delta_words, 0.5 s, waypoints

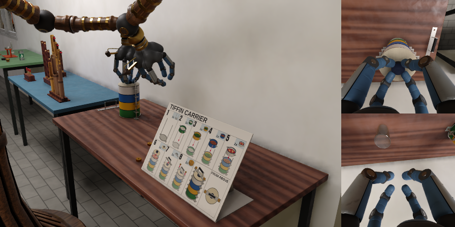R -30 304 1291, 44 79 41, 6 -49 87, 35, tips 0 -27 179, 27 0 179, 0 27 179, -27 0 179. L -217 383 1586, -1 100 1, -99 -2 14, 29, tips 0 24 179, 24 0 178, 0 -25 178, -25 0 178. Base. Camera 581, 0 34 94, 100 0 0

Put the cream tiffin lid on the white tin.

R left 20 down 71 near 28 tipnear 10 ccw 1 tipleft 10 close 1t500501500i501500500m500500500r500500500 L down 1 tipaway 0 open 6t500503500i503500500m500497500r497500500 B500500500
